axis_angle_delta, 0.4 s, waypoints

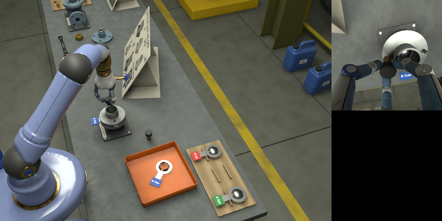R 394 363 145, 0 -1 -100, -67 -75 1, 25, tips 0 -18 146, 19 11 146, -19 11 146. Base. Camera 284 -742 1222, 22 65 -73, 95 -32 0

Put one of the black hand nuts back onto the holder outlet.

position: 0.0 0.0 -0.1; rotation: 0.01 -0.01 -1.00 5.7; gripper: 1.1; thumb: 0.0 1.7 -0.8; index: -2.1 -1.1 -1.1; middle: 2.1 -1.2 -1.2
base: 0.0 0.0 0.0
